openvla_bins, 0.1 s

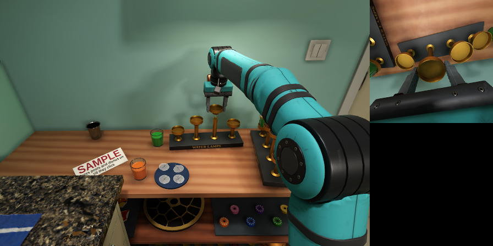R 135 -62 910, 1 80 60, -100 4 -4, 59. Base. Camera 609, -2 -85 -53

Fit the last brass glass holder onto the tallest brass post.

128 132 130 128 128 128 104 128 128 128
